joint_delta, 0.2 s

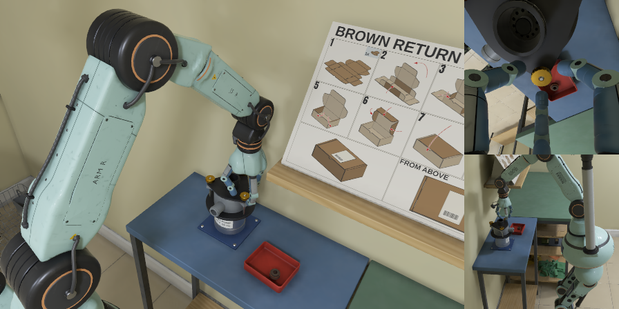R joints 8 20 105 1 48 57, 459 -66 178, -1 0 -100, 41 -91 0, 44, tips 0 -30 147, 26 15 147, -26 15 147. Torso joints 291. Base. Camera -158 -442 834, 66 46 -59, 59 -81 4

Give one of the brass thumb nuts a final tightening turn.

R496481487499532505499t500500499i501500500m499501499
